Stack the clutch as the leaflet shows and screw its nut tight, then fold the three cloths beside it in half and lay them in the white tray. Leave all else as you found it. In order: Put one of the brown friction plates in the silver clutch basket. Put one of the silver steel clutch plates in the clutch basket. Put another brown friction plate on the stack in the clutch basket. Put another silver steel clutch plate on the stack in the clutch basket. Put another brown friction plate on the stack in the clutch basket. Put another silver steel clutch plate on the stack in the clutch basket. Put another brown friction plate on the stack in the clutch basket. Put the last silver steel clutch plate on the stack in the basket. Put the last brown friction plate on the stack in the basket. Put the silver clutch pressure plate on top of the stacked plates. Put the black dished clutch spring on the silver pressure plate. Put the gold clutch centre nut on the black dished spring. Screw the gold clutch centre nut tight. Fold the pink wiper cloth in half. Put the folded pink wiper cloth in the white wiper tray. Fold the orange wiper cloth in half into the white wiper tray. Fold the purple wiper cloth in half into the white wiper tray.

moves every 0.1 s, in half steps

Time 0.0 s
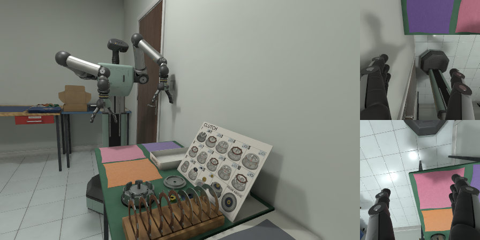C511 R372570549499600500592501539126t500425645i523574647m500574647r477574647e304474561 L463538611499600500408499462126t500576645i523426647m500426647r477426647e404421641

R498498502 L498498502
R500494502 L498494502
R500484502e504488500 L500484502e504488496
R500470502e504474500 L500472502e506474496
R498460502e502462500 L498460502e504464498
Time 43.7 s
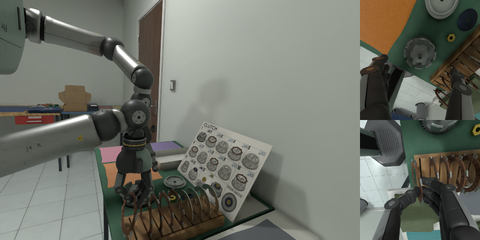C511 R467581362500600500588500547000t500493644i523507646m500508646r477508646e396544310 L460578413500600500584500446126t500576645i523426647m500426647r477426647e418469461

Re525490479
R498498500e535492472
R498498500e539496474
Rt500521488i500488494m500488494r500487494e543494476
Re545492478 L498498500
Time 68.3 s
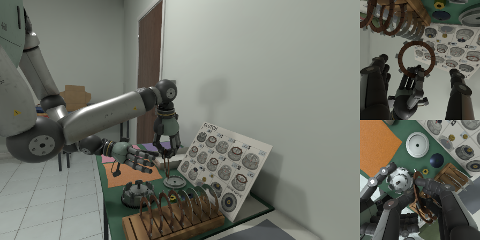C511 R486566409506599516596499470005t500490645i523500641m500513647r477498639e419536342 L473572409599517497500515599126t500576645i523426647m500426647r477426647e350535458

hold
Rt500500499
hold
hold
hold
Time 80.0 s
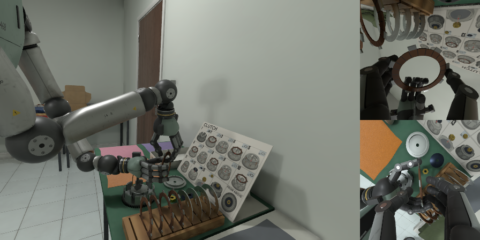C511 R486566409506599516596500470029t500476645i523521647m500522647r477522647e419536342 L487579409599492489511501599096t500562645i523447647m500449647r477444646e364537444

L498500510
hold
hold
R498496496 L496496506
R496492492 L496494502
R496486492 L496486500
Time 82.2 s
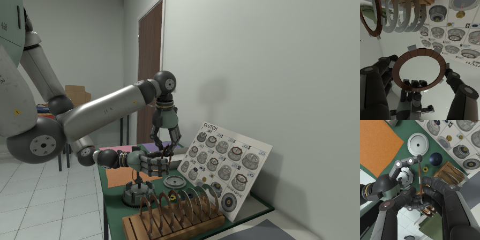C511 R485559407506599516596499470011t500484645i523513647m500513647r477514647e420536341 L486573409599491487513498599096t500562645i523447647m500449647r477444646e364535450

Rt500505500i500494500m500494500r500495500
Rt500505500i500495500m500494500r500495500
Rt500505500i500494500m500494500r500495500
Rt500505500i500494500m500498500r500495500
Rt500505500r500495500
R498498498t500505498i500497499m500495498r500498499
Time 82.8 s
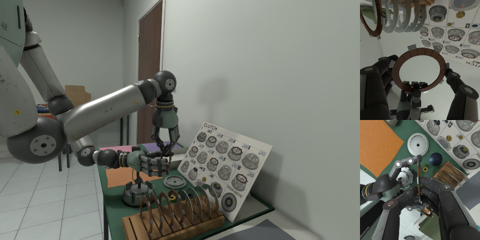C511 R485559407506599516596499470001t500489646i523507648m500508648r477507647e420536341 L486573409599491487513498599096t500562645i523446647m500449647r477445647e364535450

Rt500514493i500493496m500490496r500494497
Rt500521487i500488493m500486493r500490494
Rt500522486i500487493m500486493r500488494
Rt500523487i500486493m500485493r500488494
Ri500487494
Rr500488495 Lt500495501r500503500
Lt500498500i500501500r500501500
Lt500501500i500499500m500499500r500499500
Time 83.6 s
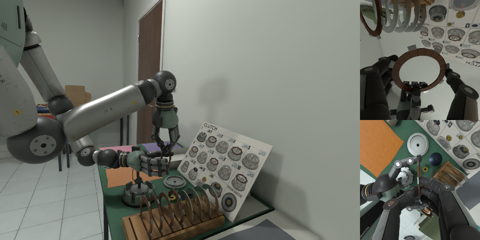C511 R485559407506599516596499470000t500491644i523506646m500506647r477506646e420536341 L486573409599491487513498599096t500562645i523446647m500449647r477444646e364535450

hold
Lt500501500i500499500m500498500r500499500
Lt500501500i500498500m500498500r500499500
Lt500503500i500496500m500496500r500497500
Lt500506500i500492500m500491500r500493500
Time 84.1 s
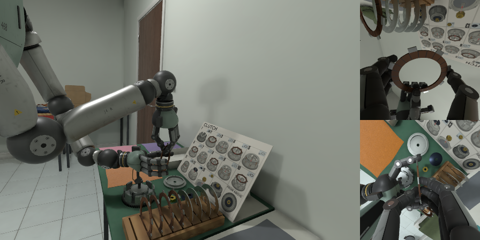C511 R485559407506599516596499470000t500491644i523506646m500506647r477506646e420536341 L486573409599491487513498599100t500565644i523444647m500446647r477442646e364535450

Lt500508500i500489500m500487500r500490500
Lt500505501i500490500r500491500
Lt500507500i500493500m500491500r500490500
Lt500504500i500493500m500492500
Li500495500
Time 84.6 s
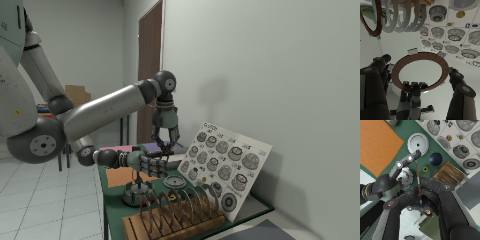C511 R485559407506599516596499470000t500491644i523506646m500506647r477506646e420536341 L486573409599491487513498599126t500574645i523431647m500431647r477427646e364535450

hold
Li500499500m500499500
hold
hold
hold
hold
Lt500499501
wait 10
L496498500502502504500
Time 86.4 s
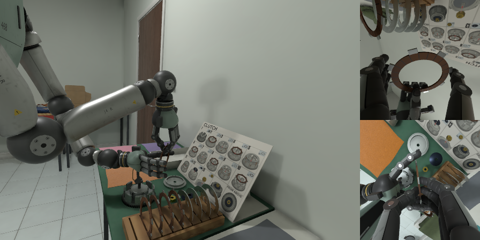C511 R485559407506599516596499470000t500491644i523506646m500506647r477506646e420536341 L486573409599491487513498599126t500574645i523427646m500427647r477427646e364535450

L492496502504506508500
L488494505509510512500
L486494505511512513500
L486494505511512513500
L488494505511512513500
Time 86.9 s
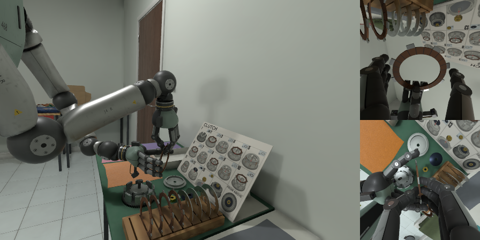C511 R485559407506599516596499470000t500491644i523506646m500506647r477506646e420536341 L484572411598503478522493597126t500574645i523427646m500427647r477427646e362530463

L488496503509508512500
Rt500521488r500487494 L492496500504506508500
L496496498502504504500
hold
hold
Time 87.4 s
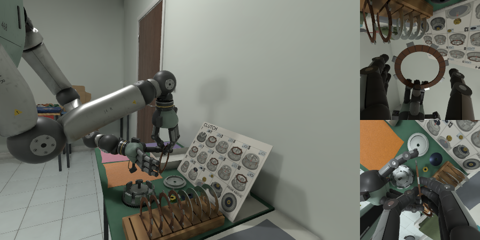C511 R485559407506599516596499470000t500491644i523506646m500506647r477506646e420536341 L482572411596510474527490596126t500574645i523427646m500427647r477427646e361526469

hold
Lt500497500i500504500m500503500r500504500
Lt500494500i500507500m500507500r500508500
Lt500491500i500510500m500510500r500510500
Lt500490500i500511500m500511500r500511500
Lt500491499i500510500m500511500r500510500
Lt500493499i500498500m500504499r500499500
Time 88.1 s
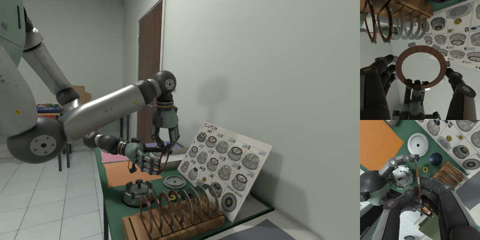C511 R485559407506599516596499470000t500491644i523506646m500506647r477506646e420536341 L482572411596510474527490596105t500564645i523439646m500441647r477439646e361527469

Lt500504500m500504500r500498500
Lt500501501i500503501m500499500r500503501
Lt500498502i500507501m500503501r500506501
Lr500506501
Lt500495501i500506500m500504500r500506500
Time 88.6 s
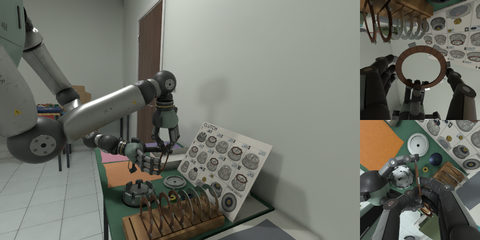C511 R485559407506598516596499470000t500491644i523506646m500506647r477506646e420536341 L482572411596510474527490596105t500565646i523439647m500442647r477439647e361527469

Lm500503500
hold
Lr500505501
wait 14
Rt500511495i500493497m500492497r500493497
Rt500499500i500499500m500499500r500499500
Ri500501500m500501500r500501500
hold
Rt500500499i500501500m500501500r500501500
Rt500499500i500501500m500501500r500501500
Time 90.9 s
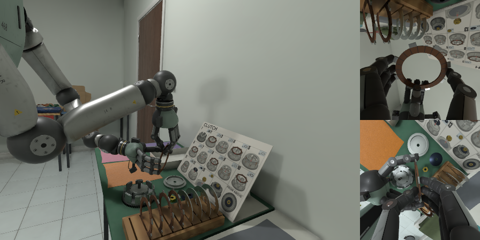C511 R485559407506599516596499470001t500489644i523508647m500508647r477508647e420536341 L482572411596510474527490596104t500565646i523440646m500443647r477440646e361526469

Rt500495499i500505499m500505499r500506499
Rt500490500i500510499m500510499r500509499
Ri500509500r500509500
Rt500494501
Rt500498500
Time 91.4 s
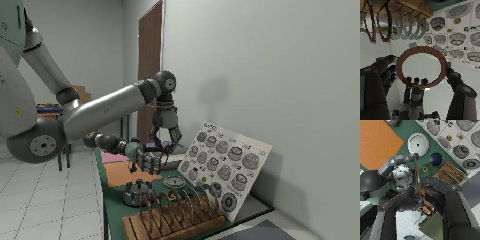C511 R485559407506599516596499470020t500480645i523517647m500518646r477517647e420536341 L482572411596510474527490596105t500565646i523441646m500443647r477440647e361526469

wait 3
R498496498
R498494498
R498488496
R498478494t500500501
R498470494
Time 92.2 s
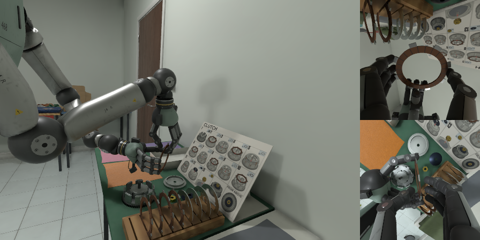C511 R484556407506599516596499470020t500480644i523517647m500518647r477517647e421536341 L482572411596510474527490596105t500565646i523441646m500443647r477440647e361526469

R498468494
R498474494
R498486496
hold
hold
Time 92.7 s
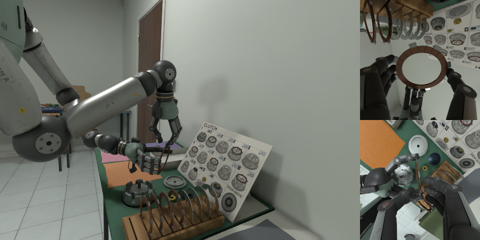C511 R484551406506599516596499471020t500480645i523517647m500518647r477518647e423535341 L482572411596510474527490596105t500565646i523441646m500443647r477440647e361526469

R504500492502496500500t500503500i500498500m500498500r500498500 L494498500502502508500
R509500488502490502500t500503499i500499500m500499500r500499500 L492498502503502516500
R513500483502486502500t500506498i500497499m500497499r500497499 L488498505503504524500
R515502481504484500500t500502500i500499500m500498500r500498500 L486498503503506528500
R517506479504482500500t500503499i500498500 L486500503505506530500
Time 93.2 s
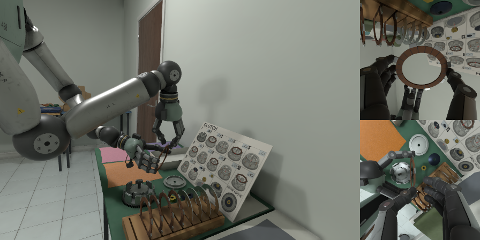C511 R487552403503598519598501480014t500484644i523515646m500516646r477515646e421535343 L480572412592526471531493595104t500565646i523441646m500443647r477440647e361521476

R519506477502482500500t500499500i500499500m500500501 L484500503508506532500
R519506479502482500500t500499500 L484502503507506530500
R517508479502482500500t500499501 L484502503507506530500
R517510479502482498500m500499500 L484504501507506530500
R517512477500482498500 L484504501509504530500
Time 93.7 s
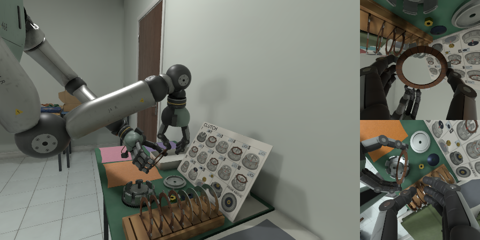C511 R493554398500598521600501497015t500483645i523515646m500516647r477515647e421534345 L476574413579553469538497593104t500565646i523441646m500443647r477440647e363513484

R517514477500482500500 L484506501510504532500
R517514479500482500500 L484508501510506532500
R515514479500480500500 L484508499511506529500
R515516479500482498500 L484508499513506529500e550476496
R515518479498482498500 L482510501513504529500e554476491
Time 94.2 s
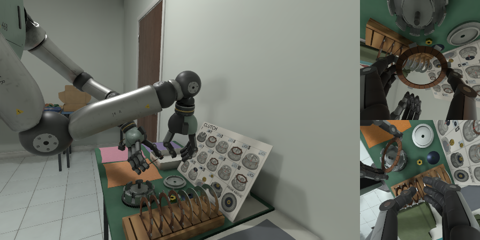C511 R498559392496598520599501515014t500484645i523515646m500515647r477515647e422534346 L471577413560575473542499591104t500565646i523441646m500443647r477440647e373506485

R513520479496482498500 L482514501513504529500
R513522479494484498500 L482518499513506529500
R513524481494484496500 L484518497513506529500
R511528481492484496500 L482520497515506529500
R509530484490484496500 L482522499517506527500
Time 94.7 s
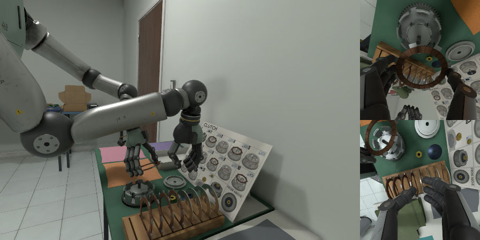C511 R502566387495599513595500531014t500484645i523515646m500515647r477515647e425534343 L466582414536591481547500588104t500565646i523441646m500443647r477440647e387503479

R509528486490486494500 L482526499517506527500
R509530486490486494500 L484526497517506527500
R507532486488486497500 L482526497517506527500
R505528488490488496500 L484526497517506525500
R504522490492490496500 L486520497513504519500
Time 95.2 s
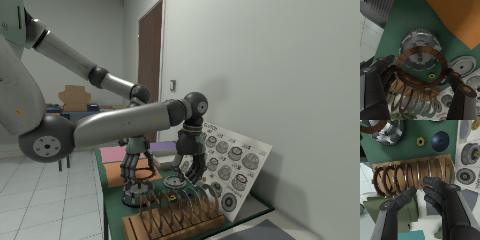C511 R505575384498600503590501544014t500484645i523515646m500515647r477515647e428534339 L461590414511599495552499585104t500565646i523441646m500443647r477440647e402501465

R502514492494494496500 L490512498509502512500e529488471
R500506496 L494506500504502506500e519488485
hold
hold
hold
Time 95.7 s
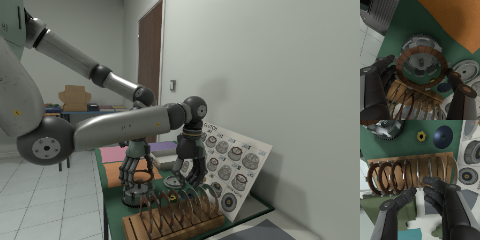C511 R505577383500600500589501546014t500484645i523515646m500515647r477515647e428534337 L460593413505600498553499585104t500565646i523441646m500443647r477440647e405499462

L498498500
hold
hold
L496502500
L496506500
L496510500500498500500
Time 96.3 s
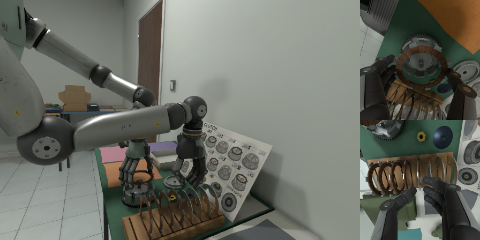C511 R505577383500600500589500546014t500484645i523515646m500515647r477515647e428534337 L460594413505600498553499585104t500565646i523441646m500443647r477440647e405500462

L496512500
L496512500500498498500
L496512500
L494514502500498500500
L496514502
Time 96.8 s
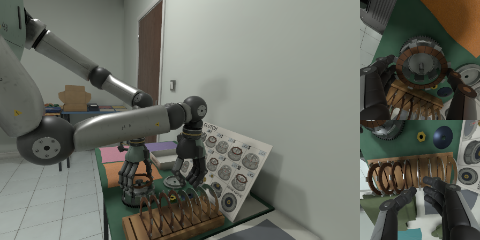C511 R505577383500600500589500546014t500484645i523515646m500515647r477515647e428534337 L459598414505600498552499586104t500565646i523441646m500443647r477440647e404502461

L496508500
L496504500
L498502500
hold
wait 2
L498500498
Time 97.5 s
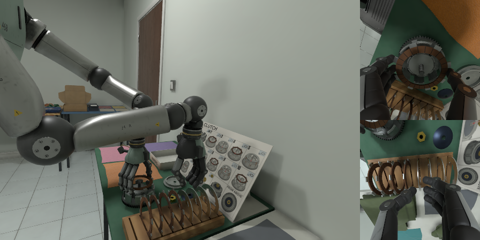C511 R505577383500600500589501546014t500484645i523515646m500515647r477515647e428534337 L459599414505600498552499586104t500565646i523441646m500443647r477440647e404502461

L500502498500498498500
L500502498
L500504498
L502504498
L500502498500500498500
